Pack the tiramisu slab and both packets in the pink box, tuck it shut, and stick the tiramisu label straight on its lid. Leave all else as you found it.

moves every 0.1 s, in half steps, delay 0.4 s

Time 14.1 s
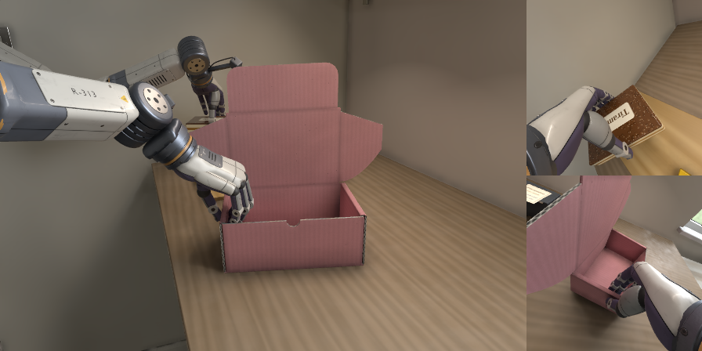C519 R482562404500597524600499502007t515534624i521556625m504557624r487555622l473555609e422494317 L465548531501600507488507401096t515511623i521398625m503400625r487400622l472406607e381524498

R496502536500540500500
R498502534500542500500t500509497
R502502534500542500500t500508498i500495499
R504502532500542500500m500499500r500498499
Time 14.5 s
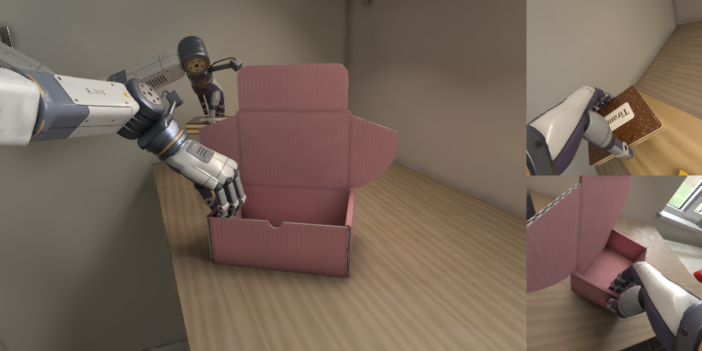C519 R480562410507597523597499474006t515535624i521556625m504556625r487555622l473556609e426499326 L465548531501600507488507401096t515511623i521398625m503400625r487400622l472406607e381524498

R506504530500542500500e515516571 Lt498468504i499515503m501517500r501505501
R508504529500542500500t500507498i500496499e513512571
R510504529500542500500t500506499i500497499
R512504527500542500500t500505499i500498499
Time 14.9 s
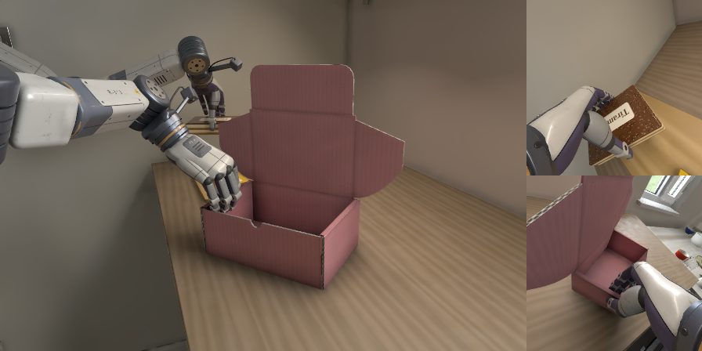C519 R480562417513597521586499449006t515535624i521556625m504556624r488554622l473556609e430504338 L465548531501600507488507401096t515511623i521398625m503400625r487400622l472406607e381524498

R514504525500540500500t499504499
R517504523500540500500t499503499i500499500r500499499
R519504523500542500500t500502499m501500500
R521502523500542500500
